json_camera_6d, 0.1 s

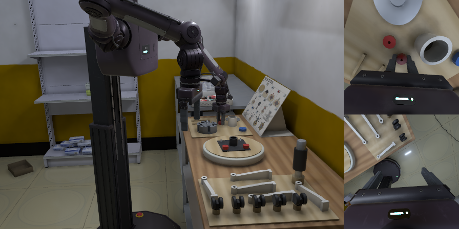R 63 23 1101, 3 95 30, -39 29 -88, 110. L 300 49 2039, 3 95 30, 59 23 -77, 27. Base. Camera 693, -3 -95 -30
{"right": {"position": [0.063, 0.023, 1.101], "rotation": [0.922, 0.093, -0.377, -0.387, 0.287, -0.876], "gripper": 0.110}, "left": {"position": [0.300, 0.049, 2.039], "rotation": [0.805, -0.199, 0.559, 0.593, 0.228, -0.772], "gripper": 0.027}, "base": [0.000, 0.000, 0.000]}

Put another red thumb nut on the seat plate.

{"right": {"position": [0.063, 0.023, 1.101], "rotation": [0.922, 0.092, -0.377, -0.387, 0.288, -0.876], "gripper": 0.110}, "left": {"position": [0.300, 0.026, 2.032], "rotation": [0.806, -0.199, 0.558, 0.592, 0.227, -0.773], "gripper": 0.000}, "base": [0.000, 0.000, 0.000]}
